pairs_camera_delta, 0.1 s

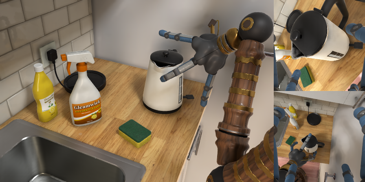R 251 -455 698, -70 42 58, 66 7 75, 195, tips 0 -110 179, 109 0 179, 0 109 179, -109 0 179. L 149 -77 876, -57 31 76, 65 -39 65, 160, tips 0 90 179, 137 0 165, 0 -90 179, -144 0 160. Camera 1504, 3 -83 -55

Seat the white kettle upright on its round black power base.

R: position x=+0 y=+0 z=+0 | L: position x=+3 y=+0 z=+2 rotation rx=+0.3 ry=-3.5 rz=-1.1 grip=+1 thumb thumb_x=+0 thumb_y=+0 thumb_z=+0 index index_x=+5 index_y=+0 index_z=-5 middle middle_x=+0 middle_y=+0 middle_z=+0 ring ring_x=-3 ring_y=+0 ring_z=-3
